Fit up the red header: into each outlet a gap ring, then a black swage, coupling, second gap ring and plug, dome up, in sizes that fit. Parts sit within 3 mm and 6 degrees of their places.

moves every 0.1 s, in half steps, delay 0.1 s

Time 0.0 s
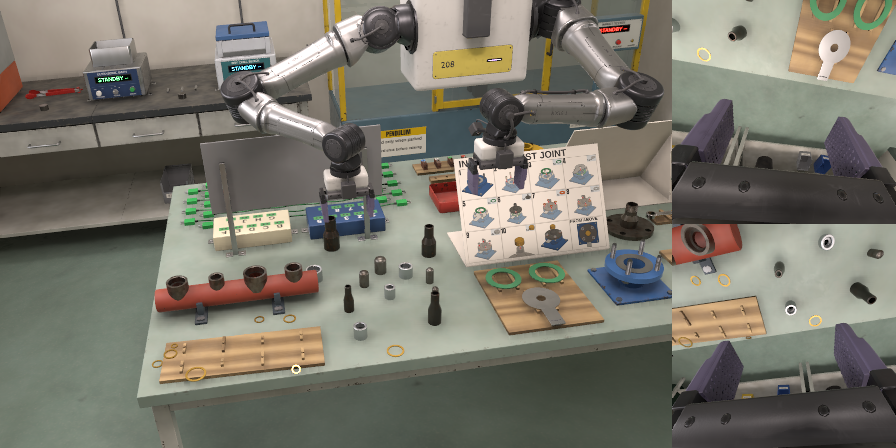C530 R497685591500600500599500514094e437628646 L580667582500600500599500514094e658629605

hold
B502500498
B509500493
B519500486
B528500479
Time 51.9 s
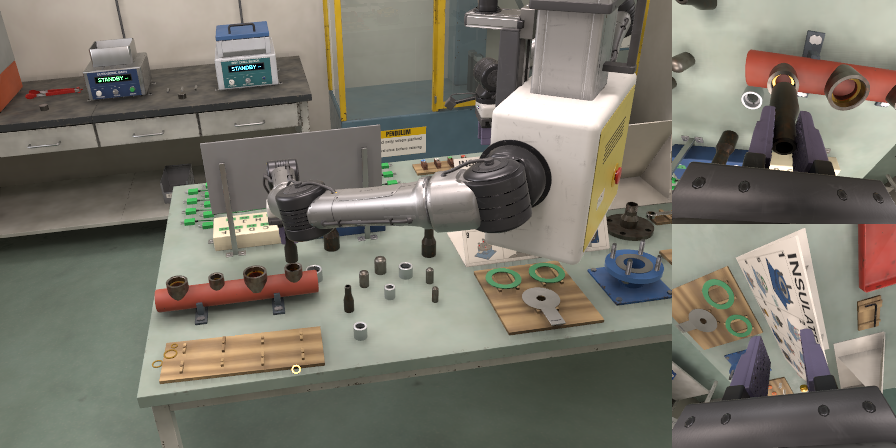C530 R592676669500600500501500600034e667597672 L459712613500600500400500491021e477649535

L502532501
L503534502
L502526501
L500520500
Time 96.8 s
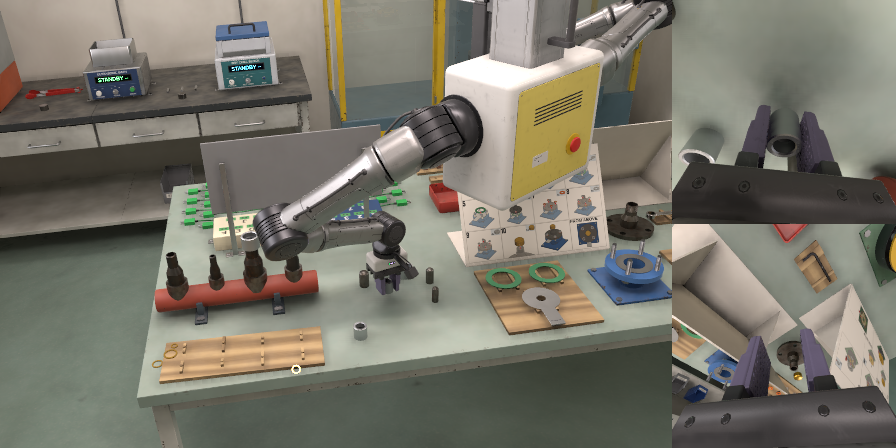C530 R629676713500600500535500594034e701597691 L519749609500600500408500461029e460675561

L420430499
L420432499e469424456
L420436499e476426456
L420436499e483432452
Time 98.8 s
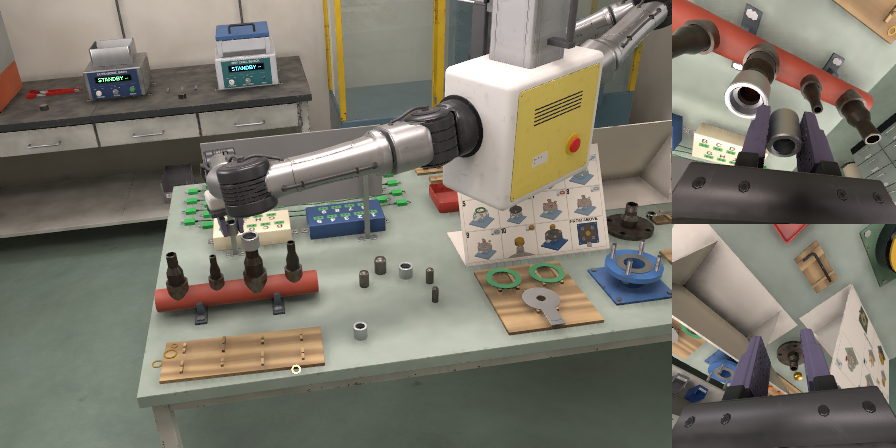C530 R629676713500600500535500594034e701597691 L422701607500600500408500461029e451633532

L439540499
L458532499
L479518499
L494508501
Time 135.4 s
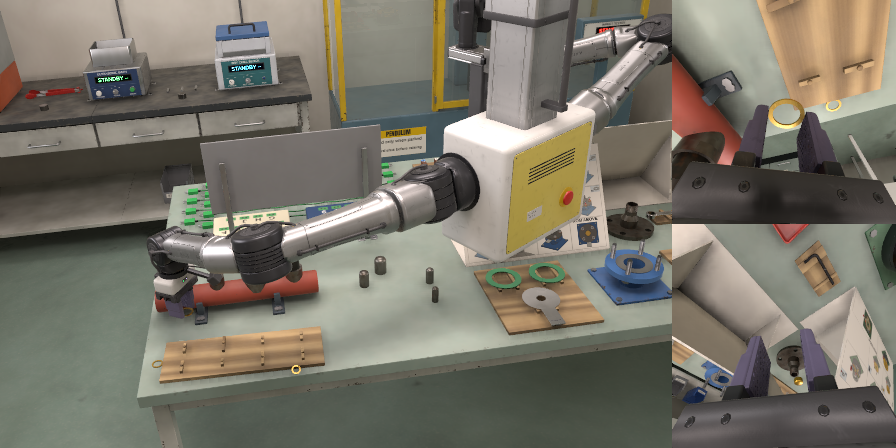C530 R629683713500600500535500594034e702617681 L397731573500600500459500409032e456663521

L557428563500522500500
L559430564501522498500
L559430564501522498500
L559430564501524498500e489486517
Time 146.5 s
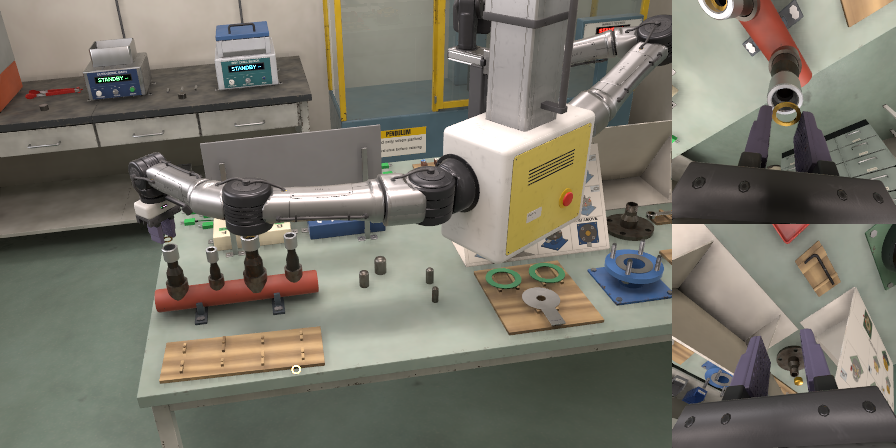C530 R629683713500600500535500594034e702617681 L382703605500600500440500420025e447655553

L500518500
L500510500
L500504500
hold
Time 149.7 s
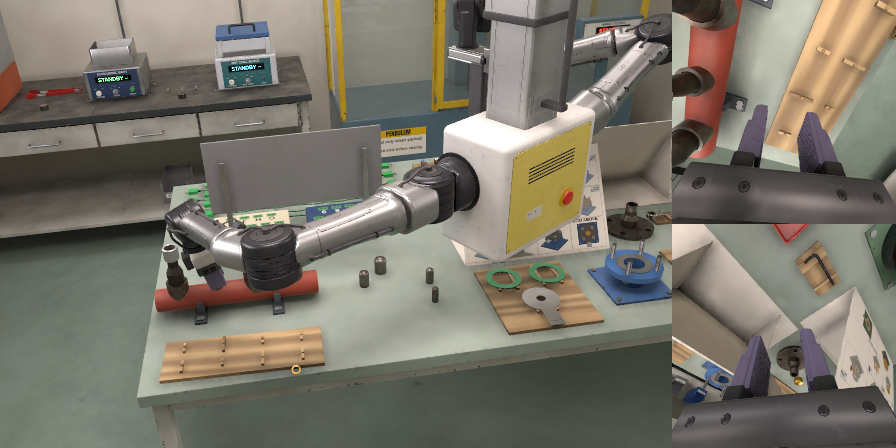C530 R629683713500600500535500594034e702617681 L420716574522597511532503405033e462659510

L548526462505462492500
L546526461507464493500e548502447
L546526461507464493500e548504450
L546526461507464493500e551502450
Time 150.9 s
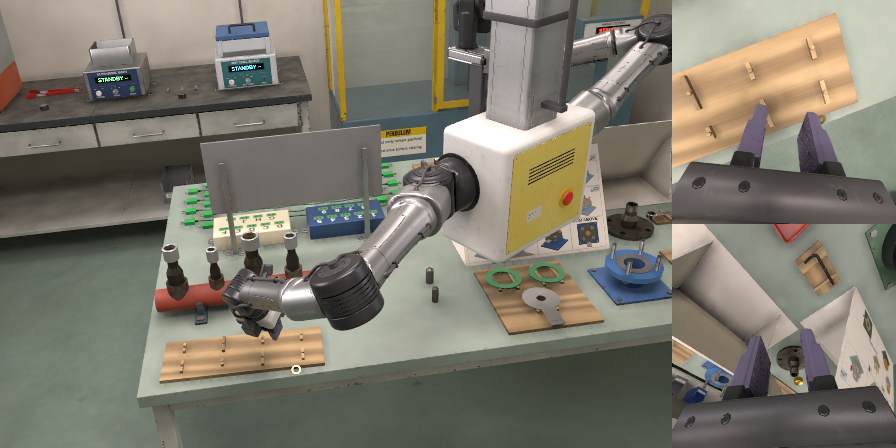C530 R629683713500600500535500594034e702617681 L450734549512589543593505463033e496658479

L544528461508464498500e570502469
L541526462510466499500
L540524464510468499500
L533518471507474500500
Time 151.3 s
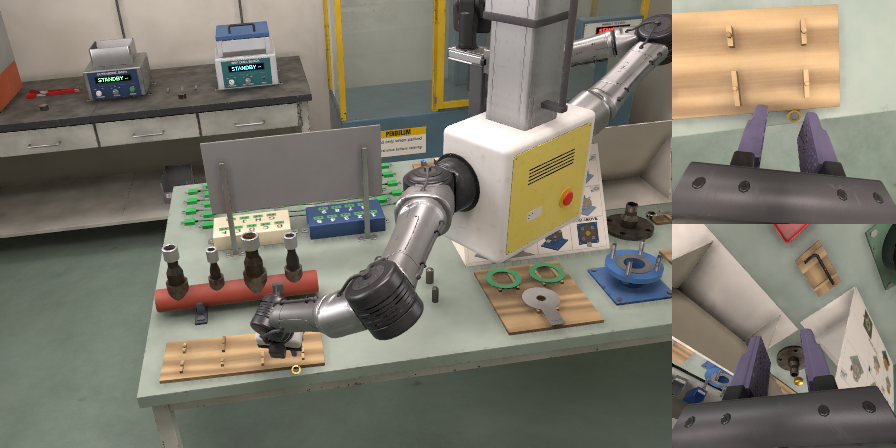C530 R629683713500600500535500594034e702617681 L460740540501586552599505490033e511658472

L520514480504480500500
L508506491
hold
L500500500
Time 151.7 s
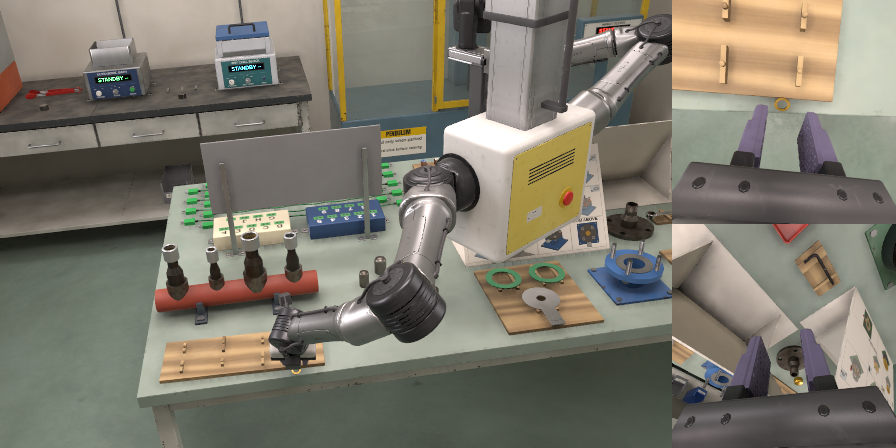C530 R629683713500600500535500594034e702617681 L464742537494584554600506502033e520658470

hold
L501504503
L499520513497498498500
L497538524495498497500
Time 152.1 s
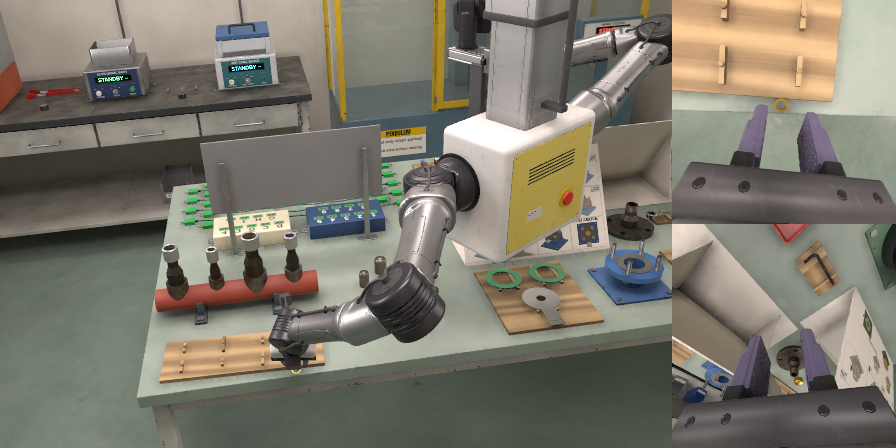C530 R629683713500600500535500594034e702617681 L464743537494584553600505502033e519658470

Re499500502 L496546526496498500500e453514515
L497542524
L500532519498500499500
L500522512
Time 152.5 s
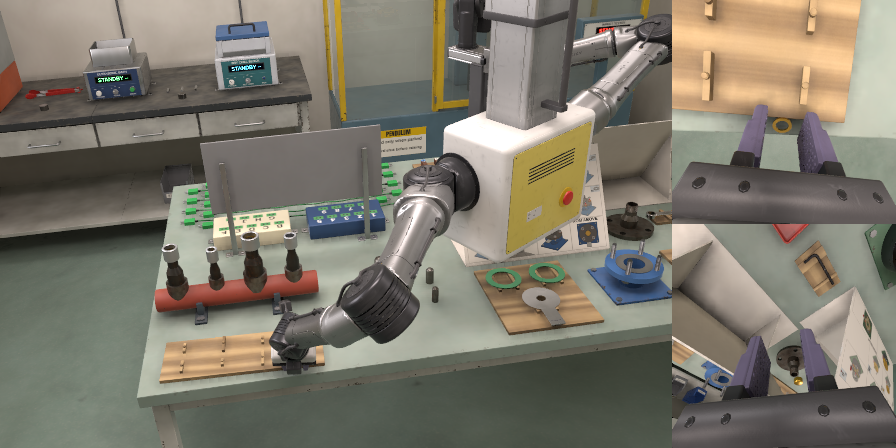C530 R630683713500600500535500594034e702617682 L463753543495586551600505503033e509660473

L498510506
hold
hold
L502502501500500500483
hold
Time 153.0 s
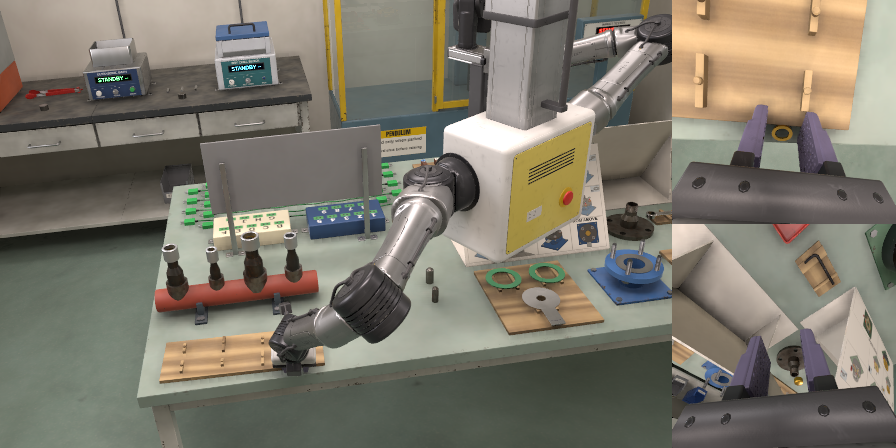C530 R629683713500600500535500594034e702617682 L463755544495586551600504503033e506661474

hold
hold
hold
hold
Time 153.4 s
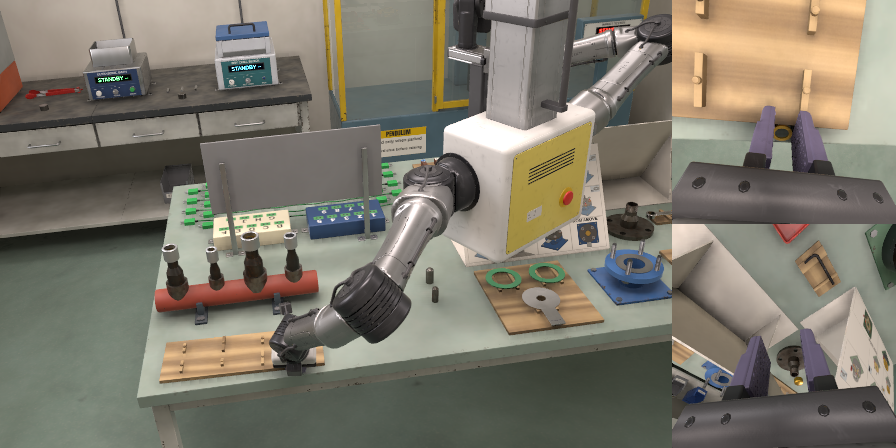C530 R629683713500600500535500594034e702617682 L463755544495586551600504503020e506661474

hold
hold
L500478504
L501452510497504501500
L501442532493516500500e491474506
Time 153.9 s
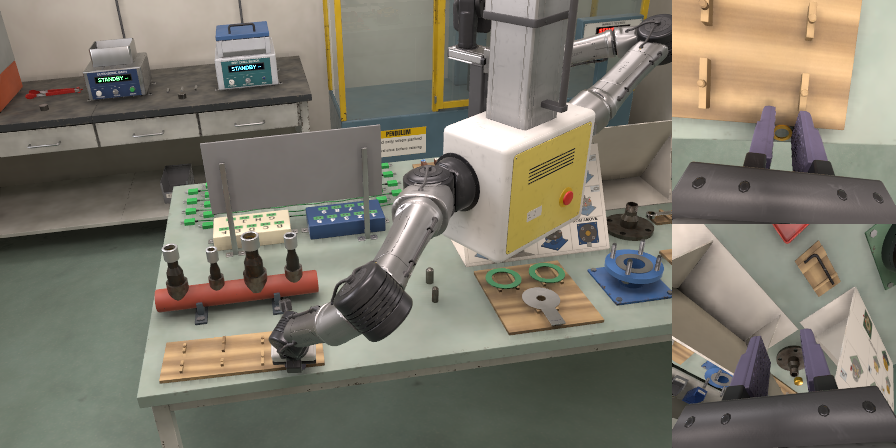C530 R629683713500600500535500594034e702617682 L463751544495586551600504503020e507660474

L501442555488526500500e464478515
L501444569486532500500e446484525
L503446570486534500500e441488529
L502450568486534500500e444500528
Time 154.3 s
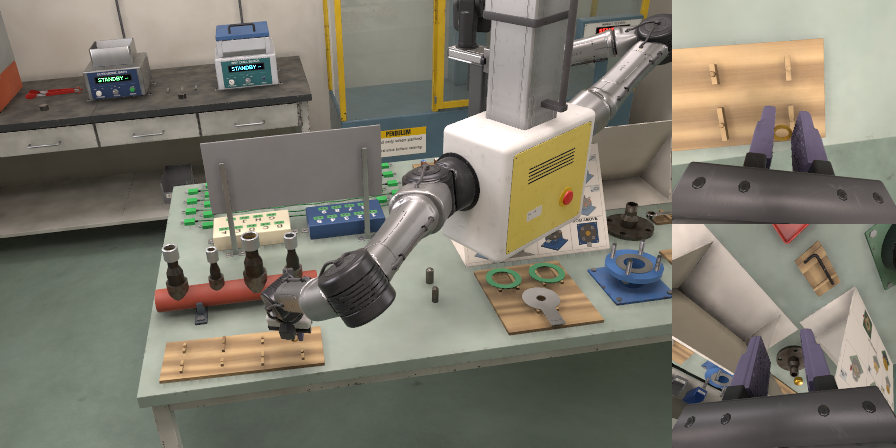C530 R629683713500600500535500594034e702617682 L463739556504590542598504482020e500655476

L500450567486532503500
L500448567486532503500
L501448569487532506500
L501450569487532506500
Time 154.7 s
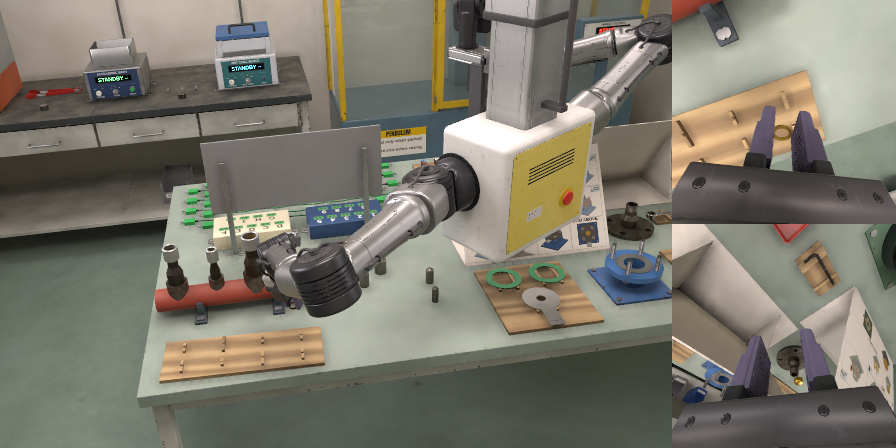C530 R629683713500600500535500594034e702617681 L463727571511595530591503458020e487655484

L499450568487532506500
L499448568488534507500
L499448568487534509500
L499450565487532509500
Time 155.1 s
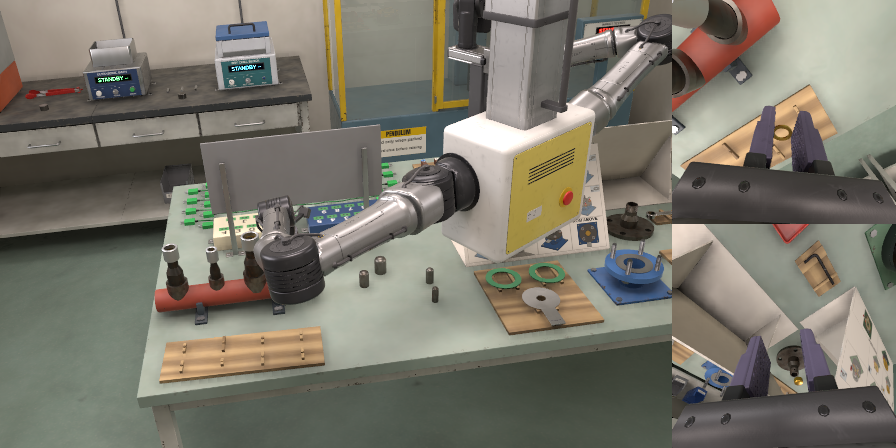C530 R629683713500600500535500594034e702617681 L463716586512598518577502436020e473657496

L497450567489532510500
L497454567491532511500
L497458567491532511500
L497468567491530511500
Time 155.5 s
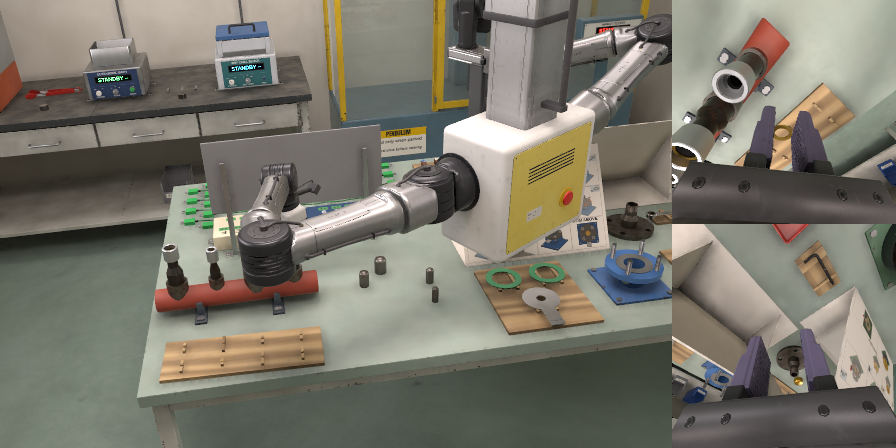C530 R629683713500600500535500594034e702617682 L463705601507599507559501419020e460658513

Re500500500 L498478563492528512500e464492582
L499488549494524510500
L498492532496516507500
L499498516499508502500
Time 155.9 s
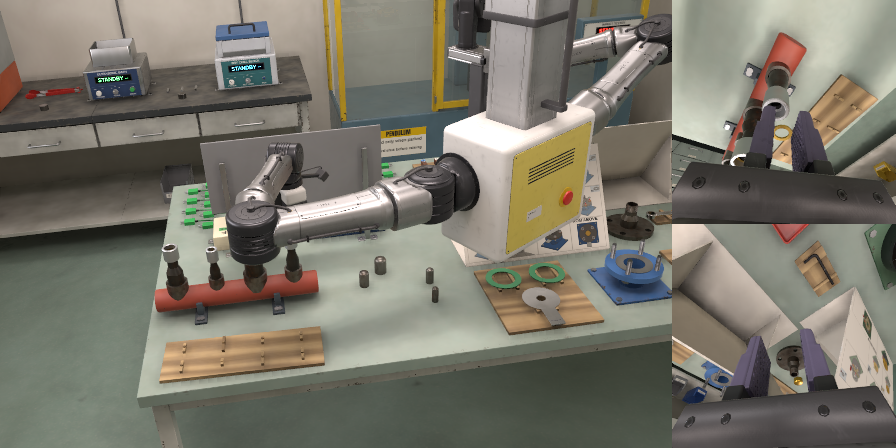C530 R629683713500600500535500594034e702617682 L462701613501600500542500409020e451657531

hold
L500500500
hold
L500502500
L500518500
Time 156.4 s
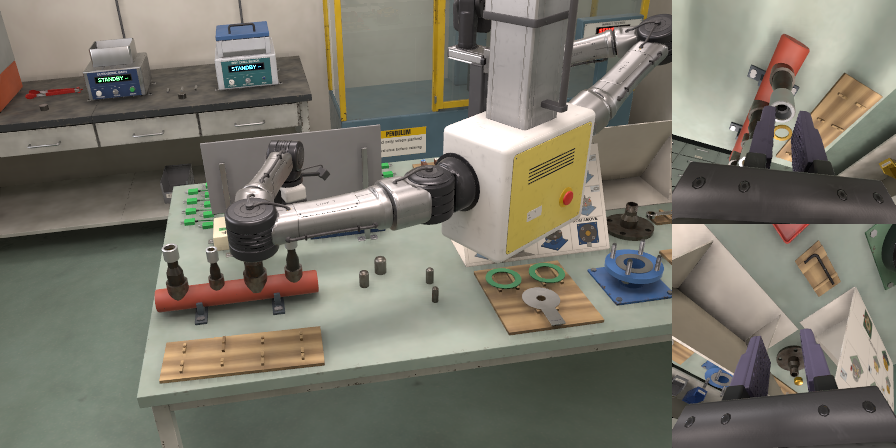C530 R629683713500600500535500594034e702617681 L462700614500600500540500408020e451657533

L500532500
L500534500
L500528500
L500518500
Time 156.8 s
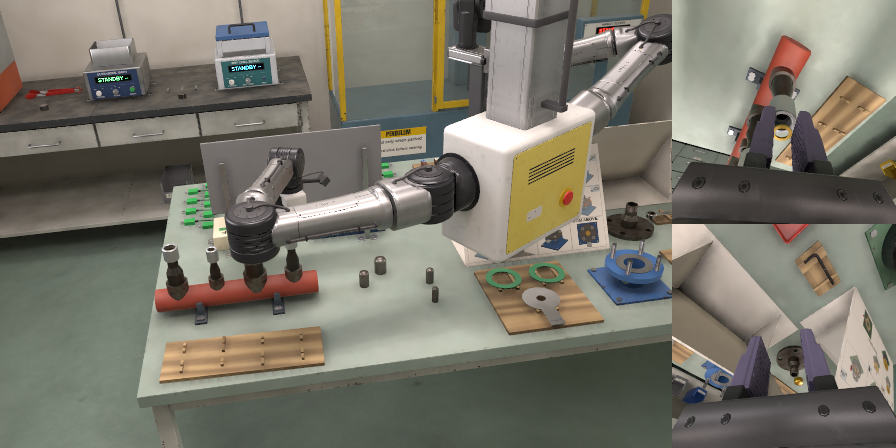C530 R629683713500600500535500594034e702617682 L462706614501600500540500408020e451659533

L500508500
L500504500
hold
hold
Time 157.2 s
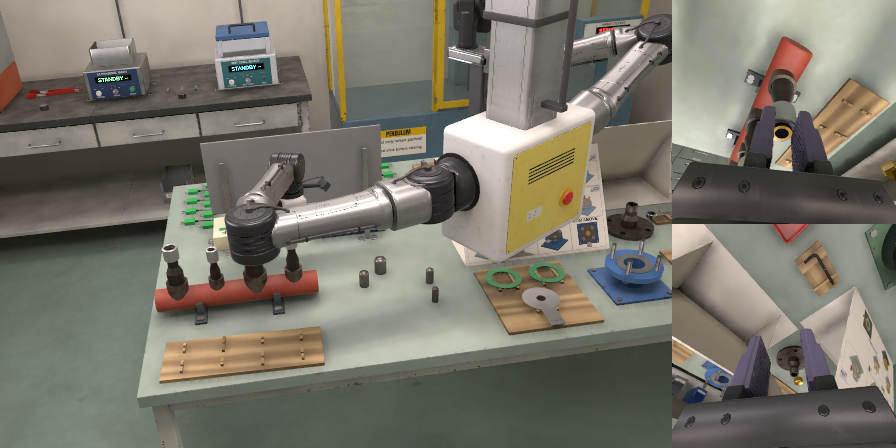C530 R629683713500600500535500594034e702617682 L462708614500600500540500408020e451660533

hold
L500500500499500502510
L500500500499500502508
hold
hold
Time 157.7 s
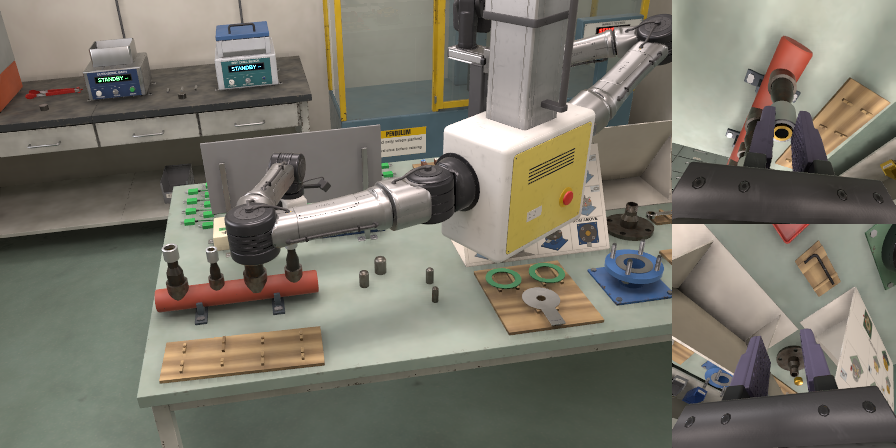C530 R629683713500600500535500594034e702617682 L462709614500600500540500408020e450660533

hold
hold
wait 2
R500498500 L500496500
R500490500e500488500 L500490500e500488500
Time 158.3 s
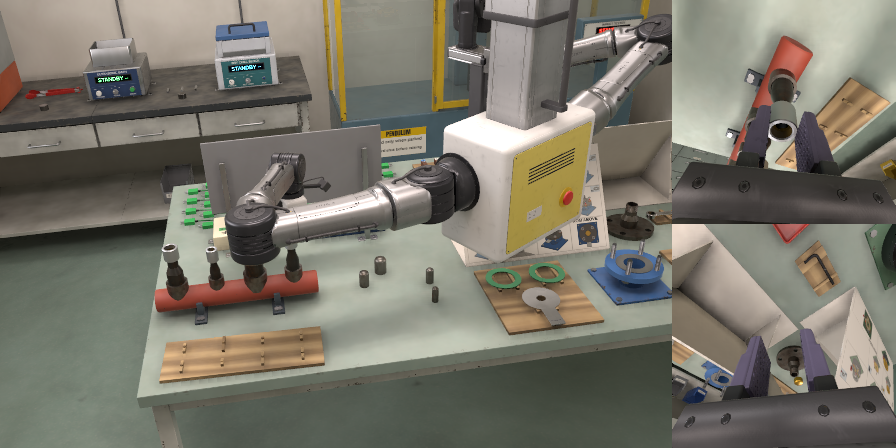C530 R629683713500600500535500594034e702617682 L462709614500600500540500408028e450660533

R500480500e500478500 L500480500e500476500
R500472500e499468502 L500470500e500468500
R500462500e499460502 L500462500e500460500
R500452500e500454500 L500454500e500454500
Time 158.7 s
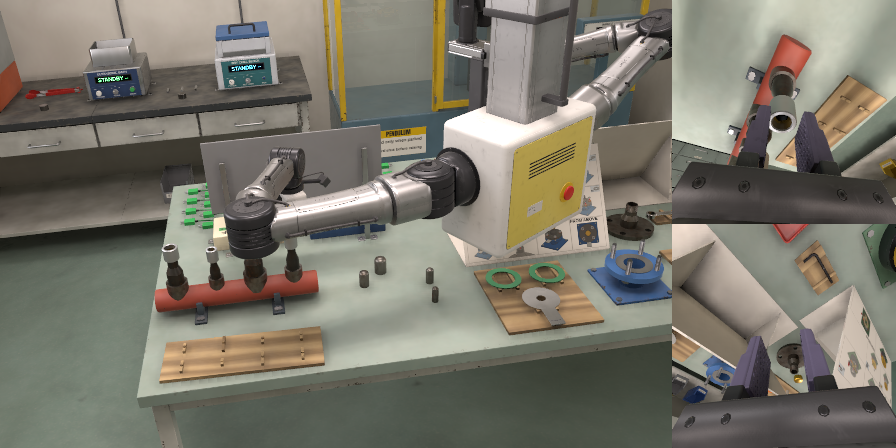C530 R629678713500600500535500594034e702613681 L462704614500600500540500408028e450655533

R500446500e499452497 L500446500e500452500
R500446500e499452497 L500446500e501454498
R500452500e500456500 L500452500e500456500
R500454500e500456500 L500454500e500454500
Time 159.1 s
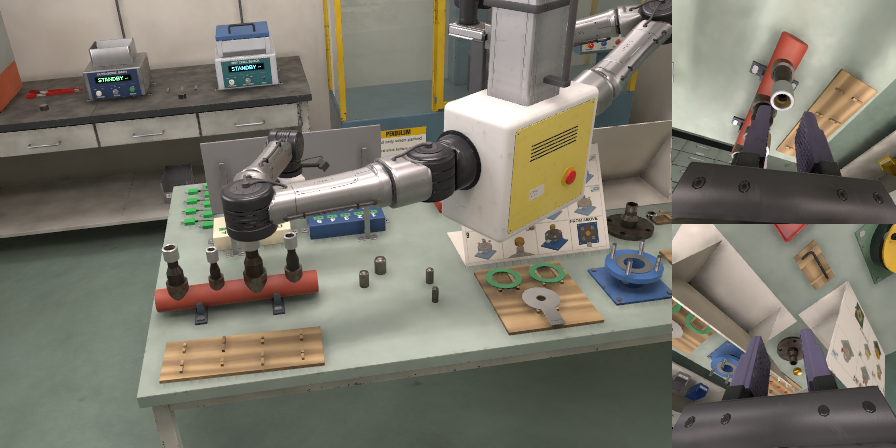C530 R629667713500600500535500594034e702602681 L462693614500600500540500408028e450645533

R500456500e500456500 L500456500e500454500
R500456500e500456500 L500456500e500456500
R500458500e500456500 L500458500e500458500
R500458500e500456500 L500456500e500458500
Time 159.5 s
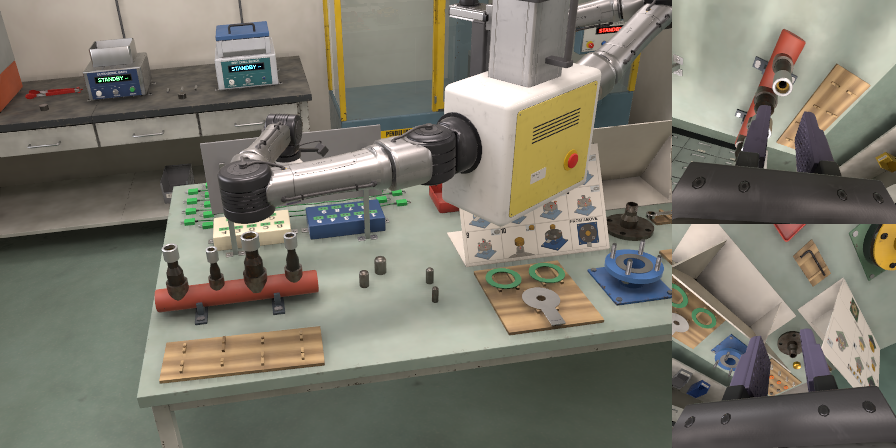C530 R629657713500600500535500594034e702592681 L462683614500600500540500408028e450635533

R500456500e500456500 L500456500e500456500
R500458500e500456500 L500458500e500456500
R500458500e500458500 L500458500e500456500
R500460500e500460500 L500460500e500458500
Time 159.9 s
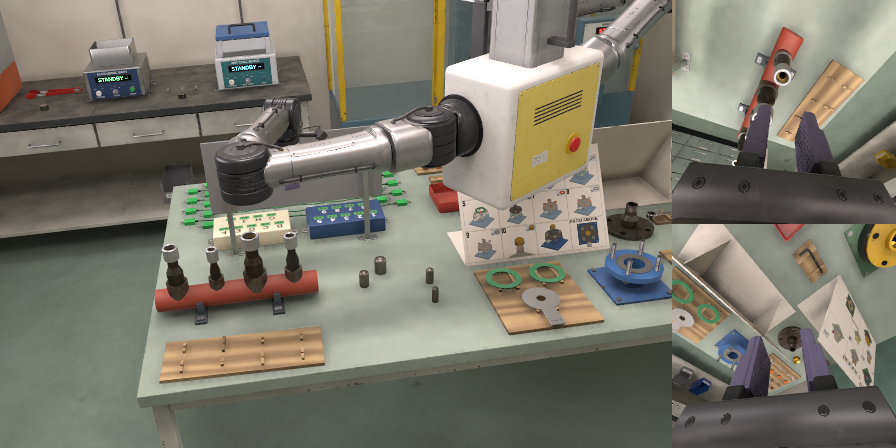C530 R629648713500600500535500594034e702583681 L462673614500600500540500408028e450625533

R500460500e500460500 L500462500e500460500
R500460500e499460502 L500462500e500460500
R500458500e499458502 L500458500e500458500
R500458500e500456500 L500456500e500458500
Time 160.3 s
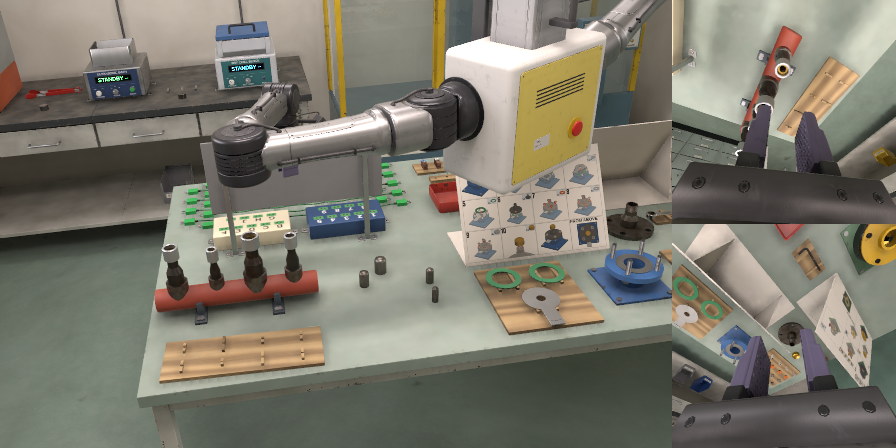C530 R629639713500600500535500594034e702574681 L462664614500600500540500408028e450616533

R500458500e500458500 L500458500e500458500
R500464500e499460502 L500464500e500460500
R500474500e500466504 L500474500e500464500
R500484500e498478503 L500484500e500476500
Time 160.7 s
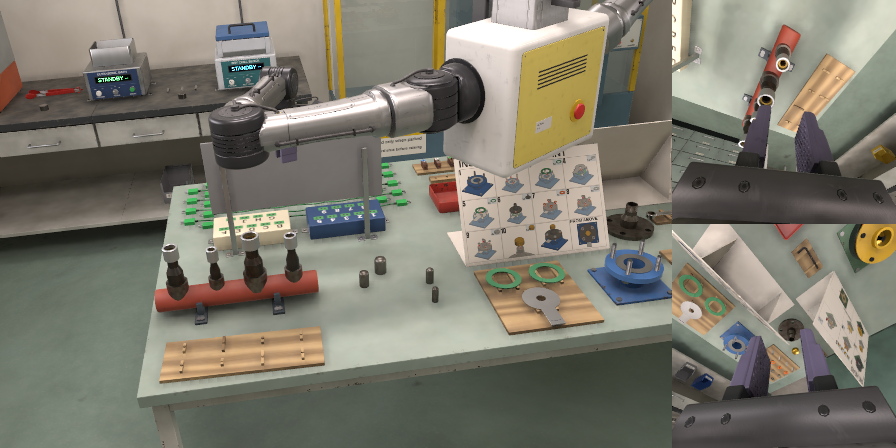C530 R629630713500600500535500594034e702564681 L462655614500600500540500408028e450607533

hold
hold
L518514502500508500509
L536534504500516500500
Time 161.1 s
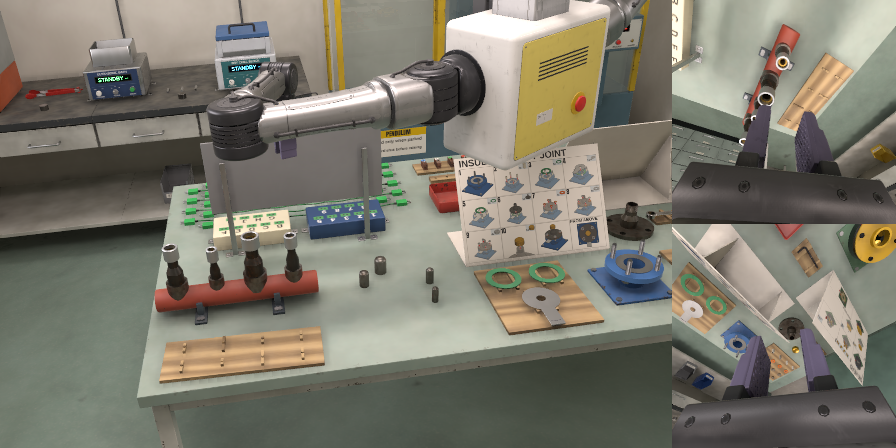C530 R629628713500600500535500594034e702562682 L462654614500600500540500408028e450604533

L555554507500524500500
L567566507501528498500
L574572507501532498500
L572570506500532500500
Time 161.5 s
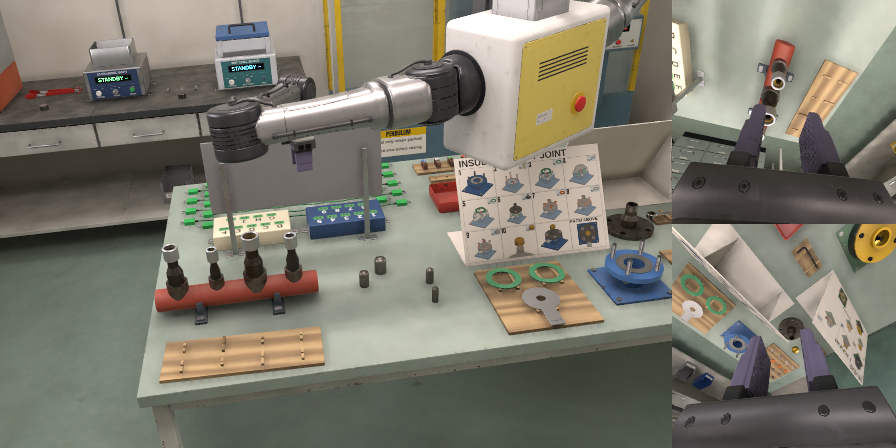C530 R629628713500600500535500594034e702562681 L473665616500600500524500403037e449608538

L572570506500532500500
L574572507500530500500
L573572509500530500500e499544561
L573570509500532500500e501544562
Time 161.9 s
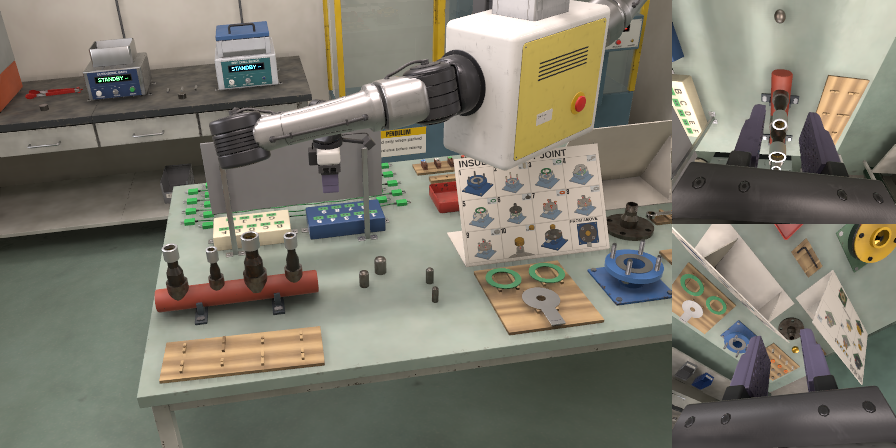C530 R629628713500600500535500594034e702562681 L489681617500600500501500400037e448617549

L572570506501532498500e508548562
L573572504501532498500
L574570507502530501500
L573570509500530500500
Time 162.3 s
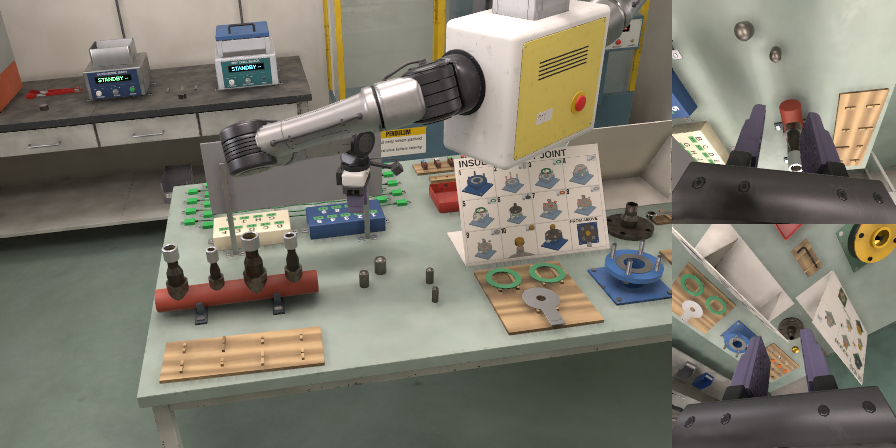C530 R629628713500600500535500594034e702561682 L505697619500600500476500403037e450628563

L571572507500530500500
L571570507500532500500e535558565
L574570507500532500500e539556565
L573570509500532500500e545558560
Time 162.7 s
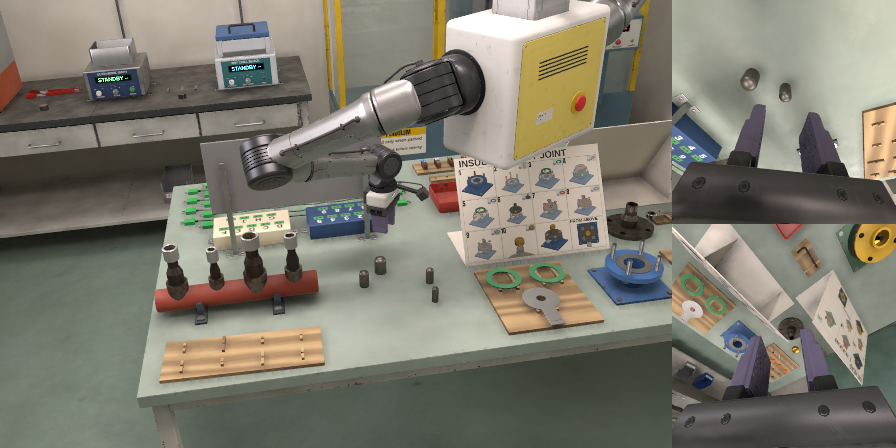C530 R629628713500600500535500594034e702562682 L521713620500600500454500411037e456642577

L572572506500530500500e550558556
L572570506501530498500e552554552
L569568506501530498500e555552547
L565562506500528500500e556546543
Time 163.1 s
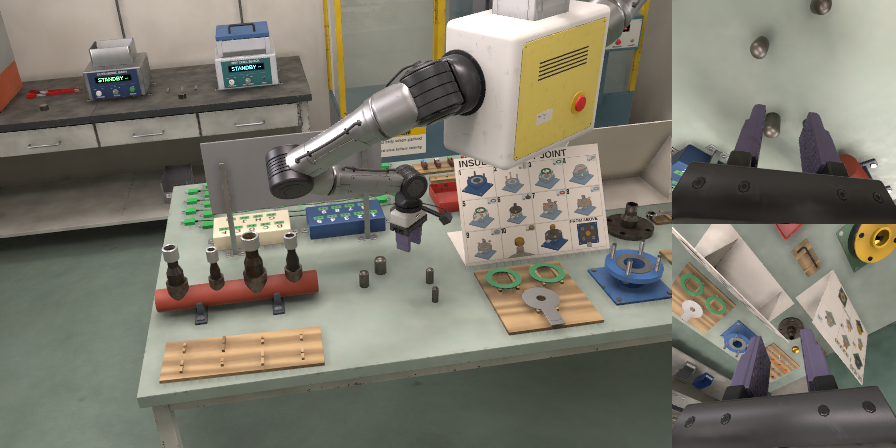C530 R629628713500600500535500594034e702562681 L538728622500600500434500424037e467655590

L552550504500522500500e548534533
L536534504500516500500
L516518501500508500500
hold
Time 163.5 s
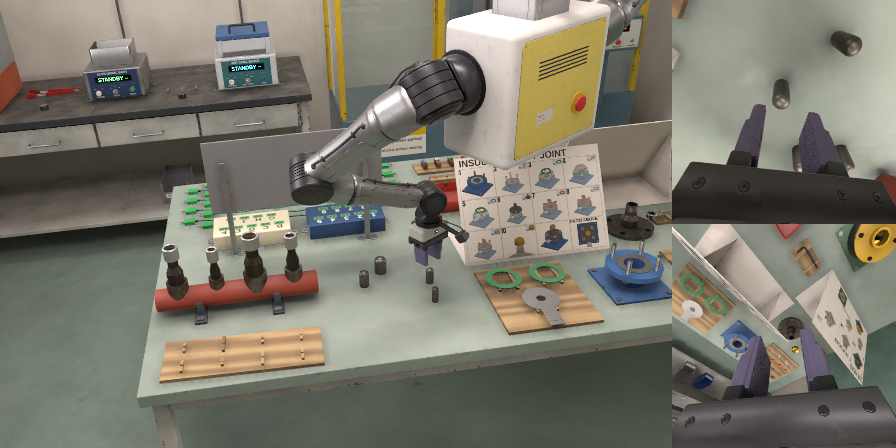C530 R629628713500600500535500594034e702562681 L549740623500600500422500437037e478663598

hold
hold
hold
hold
L500522500
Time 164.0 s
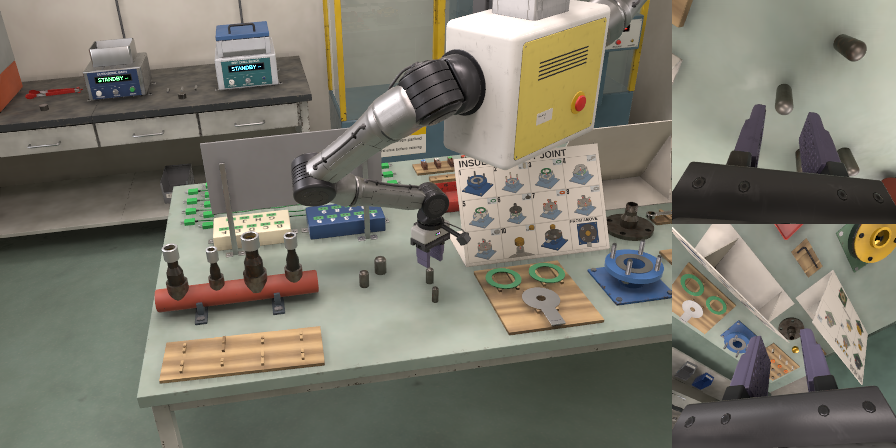C530 R629628713500600500535500594034e702562681 L550740623500600500422500438037e478663598

L502542501
L503546499
L500542500e514514500
L499534502
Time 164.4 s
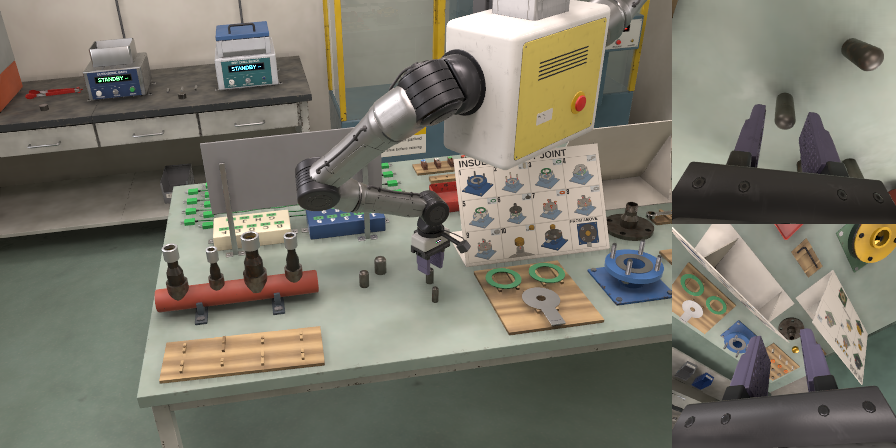C530 R629628713500600500535500594034e702562681 L550747623500600500422500438037e481666597

L500522500
L501510498
hold
hold
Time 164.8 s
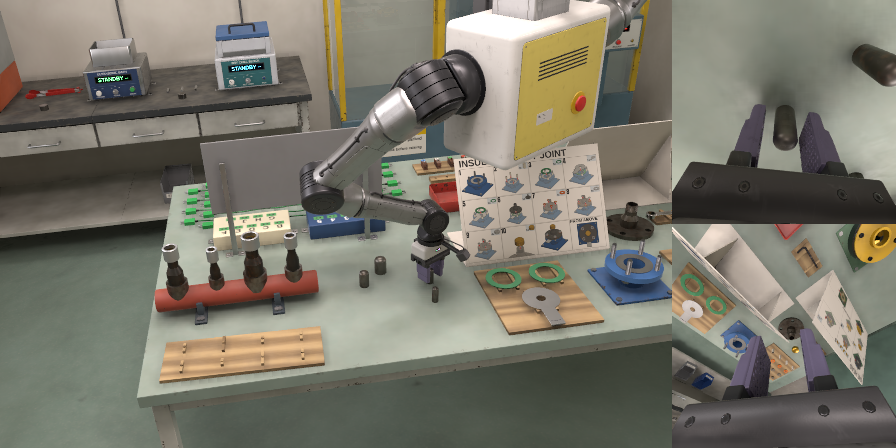C530 R629628713500600500535500594034e702562681 L550753623500600500422500438037e483668597

hold
hold
L500500500500500500475
hold
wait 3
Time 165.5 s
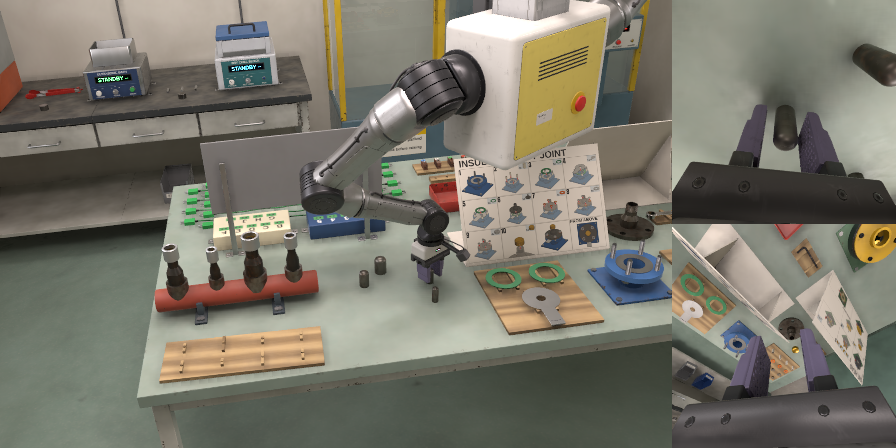C530 R629628713500600500535500594034e702562681 L550753623500600500422500438030e483668597

hold
hold
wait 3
L493478500
L482452498
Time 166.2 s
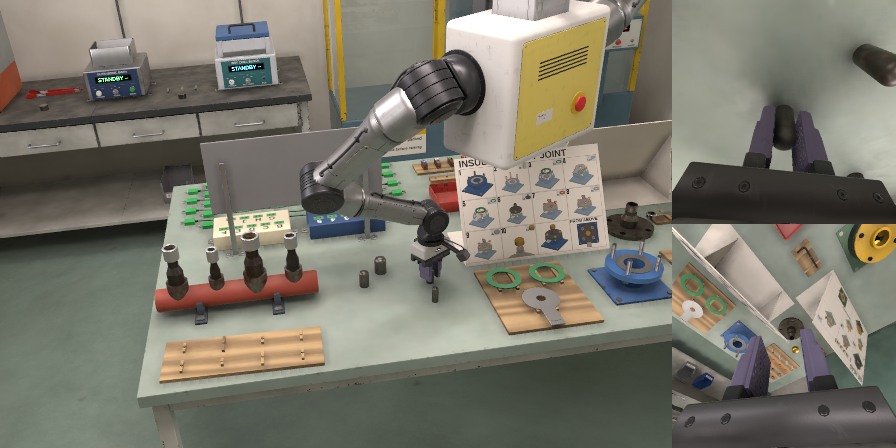C530 R629628713500600500535500594034e702562681 L550753623500600500422500438021e483668597

L451440495e446454487
L423438491e430438476
L407438490e424428463
L405442489e429428455
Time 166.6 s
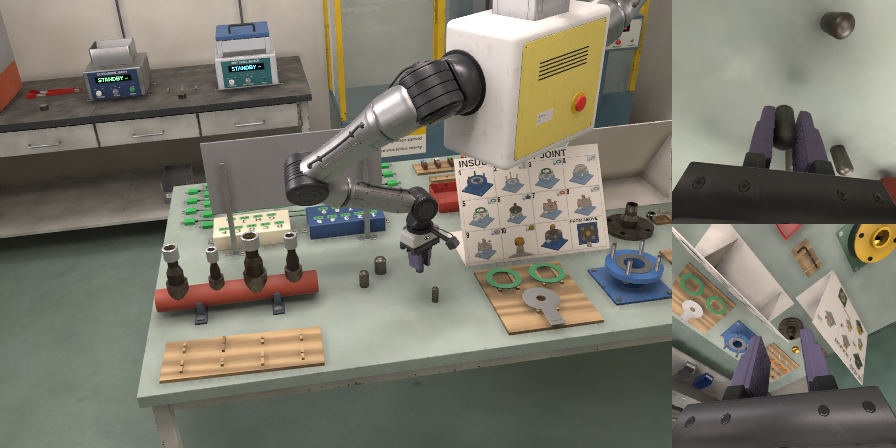C530 R630628713500600500535500594034e702562681 L540741622500600500422500438021e472659593

L407446490e437426450
L404446491e442424446
L402444490500500500500e449422442
L404444491e454422438
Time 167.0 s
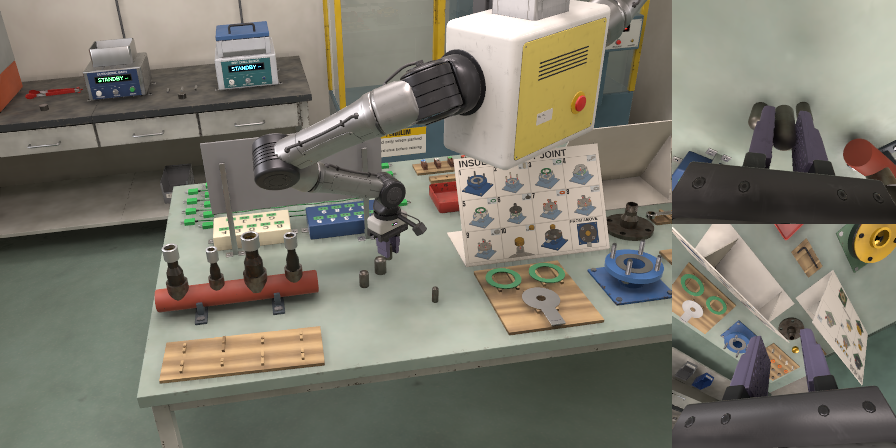C530 R629628713500600500535500594034e702562681 L519728620500600500422500438021e458643583

L405446489e463424436
L405446489
L404444491
L404446491
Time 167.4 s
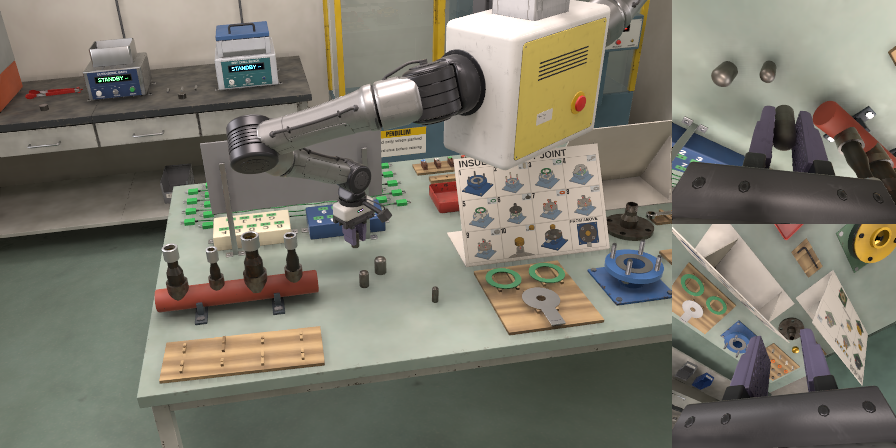C530 R629628713500600500535500594034e702562681 L498716617500600500422501438021e449626568

L404446491
L405448489
L407454490e499456445
L411464491e502466456
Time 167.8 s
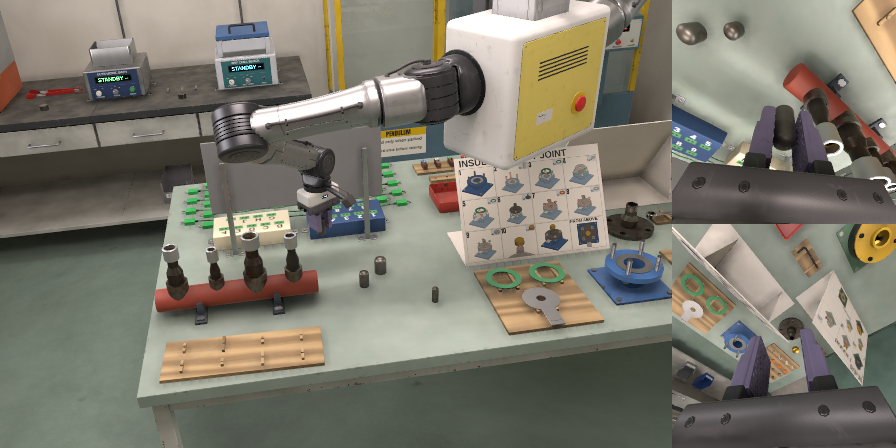C530 R629628713500600500535500594034e702562681 L477704615500600500422501438021e447614552

L426476493e502476471
L444488495e502488482
L471496498
hold
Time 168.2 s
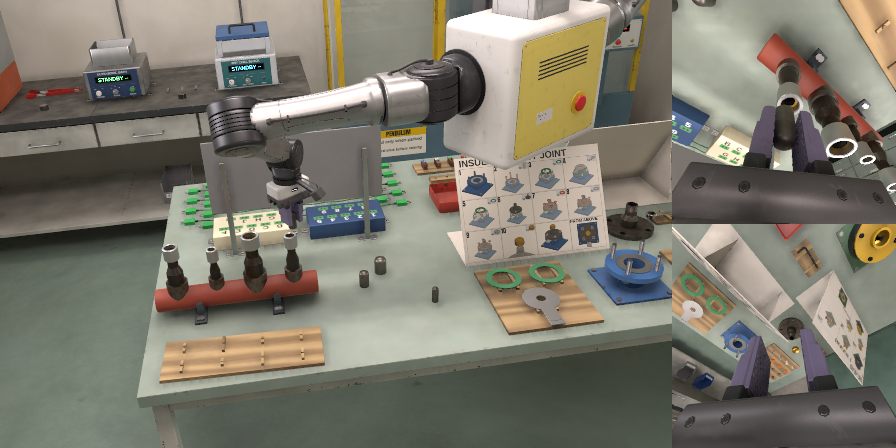C530 R629628713500600500535500594034e702562681 L460699613500600500422501438021e448608545

hold
hold
hold
L500516500
L500534500
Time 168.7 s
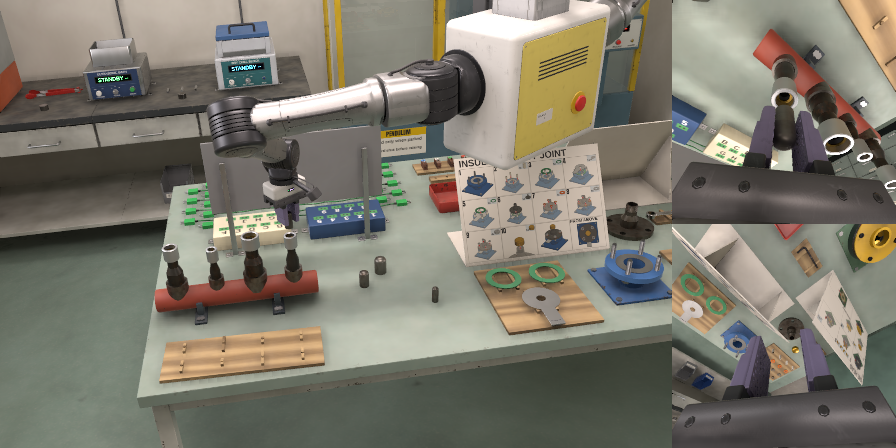C530 R629628713500600500535500594034e702562681 L459699613500600500422500438021e448608545

L500534500
L502524501
L499518502
L500514500
